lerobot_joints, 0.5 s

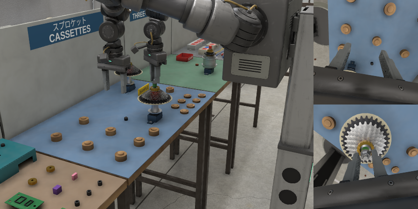R joints 105 -2 -110 97 -68 12 132, 467 8 183, 0 0 -100, 84 -54 0, 24. L joints 116 32 -124 111 -65 14 76, 499 253 217, 0 0 -100, 100 0 0, 60. Torso joints 825. Base. Camera -190 1253 648, 43 -82 -38, -89 -46 0
{"right_j1.pos": 104.7, "right_j2.pos": -2.5, "right_j3.pos": -109.6, "right_j4.pos": 97.0, "right_j5.pos": -68.4, "right_j6.pos": 12.1, "right_j7.pos": 131.9, "right_grip.pos": 22, "left_j1.pos": 115.8, "left_j2.pos": 31.9, "left_j3.pos": -123.6, "left_j4.pos": 111.2, "left_j5.pos": -64.5, "left_j6.pos": 13.7, "left_j7.pos": 75.6, "left_grip.pos": 55, "t1.pos": 824.9, "forward.pos": 0.0, "left.pos": 0.0, "turn_left.pos": 0.0}

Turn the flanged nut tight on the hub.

{"right_j1.pos": 109.9, "right_j2.pos": -4.5, "right_j3.pos": -117.6, "right_j4.pos": 98.3, "right_j5.pos": -58.5, "right_j6.pos": 15.5, "right_j7.pos": 65.7, "right_grip.pos": 22, "left_j1.pos": 115.8, "left_j2.pos": 31.9, "left_j3.pos": -123.6, "left_j4.pos": 111.2, "left_j5.pos": -64.5, "left_j6.pos": 13.6, "left_j7.pos": 75.6, "left_grip.pos": 55, "t1.pos": 825.6, "forward.pos": 0.0, "left.pos": 0.0, "turn_left.pos": 0.0}
